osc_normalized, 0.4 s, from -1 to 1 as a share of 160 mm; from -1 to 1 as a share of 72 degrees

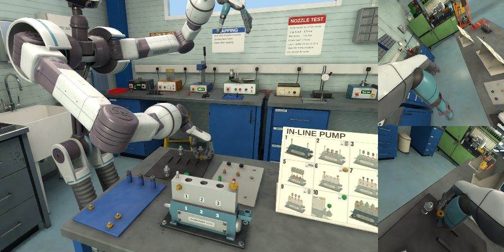R 537 177 29, 1 0 -100, 97 26 1, 19, tips 21 34 153, 35 73 156, 9 74 155. L 637 370 631, -1 0 -100, -96 -27 1, 119, tips 21 14 152, 30 -130 154, 6 -130 154. Base. Camera 873 -817 540, -36 88 -32, 93 37 -3

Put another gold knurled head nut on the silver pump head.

[-0.003, 0.000, 0.000, 0.000, 0.000, 0.000, 0.99, 0.011, 0.111, -0.027, -0.008, -0.031, -0.016, -0.002, -0.045, -0.019, 0.000, 0.000, 0.000, 0.000, 0.000, 0.000, -1.00, 0.000, 0.000, 0.000, 0.000, 0.000, 0.000, 0.000, 0.000, 0.000, 0.000, 0.000, 0.000]
